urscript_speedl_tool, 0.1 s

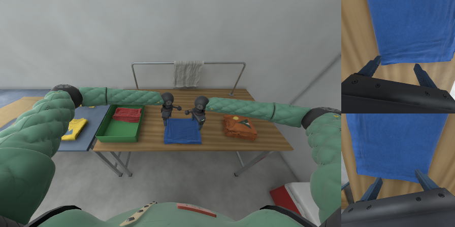R 189 672 529, 0 100 0, -34 0 94, 90. L -23 676 571, 0 100 0, -32 0 -95, 90. Base. Head 0 46. Camera 730, 0 73 69, 100 0 0

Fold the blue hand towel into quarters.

speedl(in_tool([0.113, -0.056, -0.023, 0.00, 0.00, -0.68]), a=5) # right
rq_move(47) # right
speedl(in_tool([-0.012, -0.025, -0.017, -0.01, -0.01, 0.70]), a=5) # left
rq_move(46) # left
set_base([0.000, 0.000, 0.00])
set_head([0.00, 0.00])
